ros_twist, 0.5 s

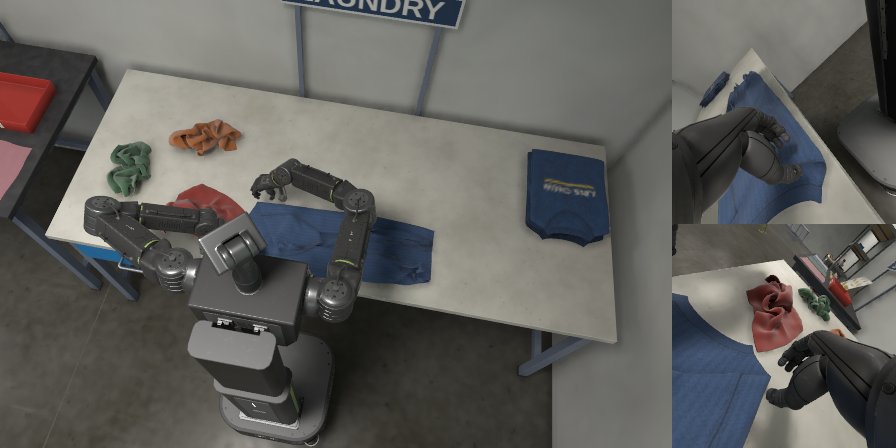R 500 114 893, 0 0 -100, 1 100 0, 33, tips 13 16 104, 18 62 105, 3 62 105, -10 63 102, -23 64 92. L 280 134 872, 0 0 -100, 0 100 0, 34, tips 13 -16 105, 18 -62 105, 3 -62 105, -10 -63 102, -24 -64 92. Base. Camera -348 -261 2467, 45 6 -89, 18 -98 2

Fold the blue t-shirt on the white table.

right_twist: {linear: {x: -0.005, y: 0.020, z: -0.089}, angular: {x: 0.00, y: 0.00, z: 0.00}}
right_gripper: {position: 0.033}
right_thumb: {thumb_x: 0.000, thumb_y: 0.000, thumb_z: 0.000}
right_index: {index_x: 0.000, index_y: 0.000, index_z: 0.000}
right_middle: {middle_x: 0.000, middle_y: 0.000, middle_z: 0.000}
right_ring: {ring_x: 0.000, ring_y: 0.000, ring_z: 0.000}
right_little: {little_x: 0.000, little_y: 0.000, little_z: 0.000}
left_twist: {linear: {x: 0.002, y: -0.007, z: -0.064}, angular: {x: 0.00, y: 0.00, z: 0.00}}
left_gripper: {position: 0.033}
left_thumb: {thumb_x: 0.000, thumb_y: 0.000, thumb_z: 0.000}
left_index: {index_x: 0.000, index_y: 0.000, index_z: 0.000}
left_middle: {middle_x: 0.000, middle_y: 0.000, middle_z: 0.000}
left_ring: {ring_x: 0.000, ring_y: 0.000, ring_z: 0.000}
left_little: {little_x: 0.000, little_y: 0.000, little_z: 0.000}
cmd_vel: {linear: {x: 0.000, y: 0.000}, angular: {z: 0.000}}
